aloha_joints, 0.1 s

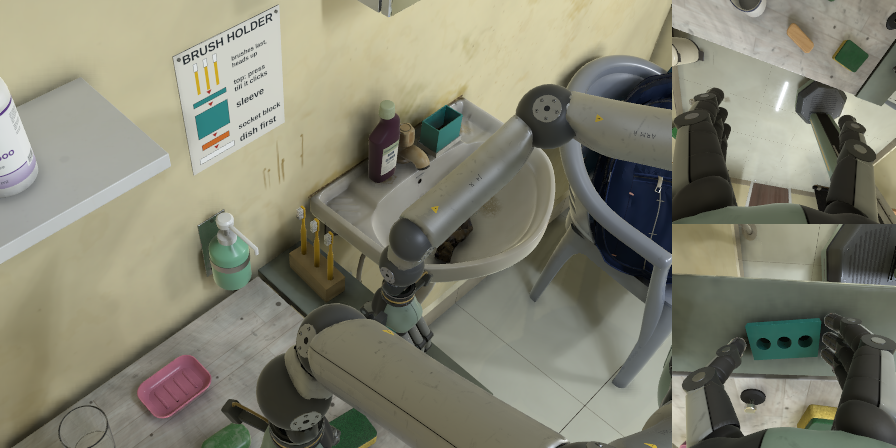R joints 89 -3 -127 70 -54 11 -6, 546 12 19, 0 1 -100, -99 13 0, 91, tips 0 -56 145, 23 53 147, 0 53 147, -23 53 147. L joints -18 133 9 109 -62 33 -142, 460 447 338, 0 0 -100, 0 -100 0, 126, tips 0 76 145, 23 -74 147, 0 -74 147, -23 -74 147. Torso joints 858. Base. Camera 233 755 1259, 34 -57 -75, -85 -53 1
[-0.312, 2.317, 0.162, 1.905, -1.082, 0.579, -2.475, 1.00, 0.000, 0.076, 0.145, 0.023, -0.074, 0.147, 0.000, -0.074, 0.147, -0.023, -0.074, 0.147, 1.550, -0.045, -2.222, 1.223, -0.937, 0.186, -0.102, 0.72, 0.000, -0.056, 0.145, 0.023, 0.053, 0.147, 0.000, 0.053, 0.147, -0.023, 0.053, 0.147, 0.858, 0.000, 0.000, 0.000]

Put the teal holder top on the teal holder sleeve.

[-0.313, 2.318, 0.162, 1.904, -1.082, 0.580, -2.475, 1.00, 0.000, 0.076, 0.145, 0.023, -0.074, 0.147, 0.000, -0.074, 0.147, -0.023, -0.074, 0.147, 1.550, -0.042, -2.221, 1.228, -0.936, 0.183, -0.099, 0.73, 0.000, -0.055, 0.145, 0.023, 0.054, 0.147, 0.000, 0.054, 0.147, -0.023, 0.054, 0.147, 0.858, 0.000, 0.000, 0.000]
